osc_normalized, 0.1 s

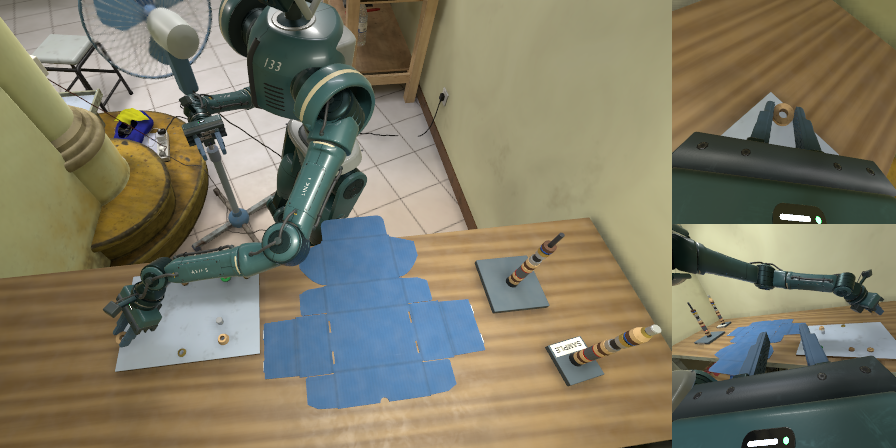R 302 -14 244, 12 99 0, 99 -12 1, 42. L 698 279 93, 74 10 -66, 14 -99 1, 27. Base. Camera 405 750 967, -30 -45 -84, -84 54 1

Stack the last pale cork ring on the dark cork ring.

[0.000, 0.000, 0.000, 0.000, 0.000, 0.000, 0.23, -0.022, 0.011, 0.130, -0.015, 0.021, 0.020, 0.61, 0.000, 0.000, 0.000]
